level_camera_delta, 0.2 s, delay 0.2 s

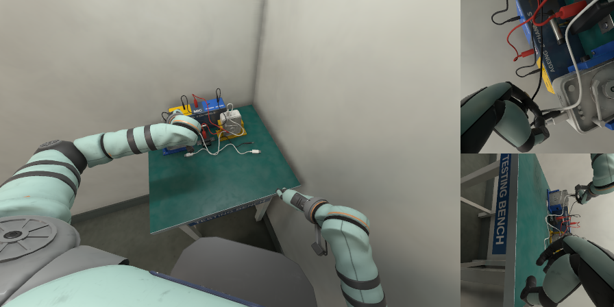R 179 519 196, 24 86 45, -82 -7 57, 12, tips 15 22 91, 15 57 92, 5 36 62. L -250 424 452, -84 48 25, -25 5 -97, 0, tips 14 -32 91, 16 -45 93, 6 -38 53. Base. Head 14 49. Camera 1380, -2 81 58, 100 2 0

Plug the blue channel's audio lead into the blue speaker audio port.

R500500500t500500500i500500500m499500500 L499508500500500501500t504479485i505519484m500500500 B500500500
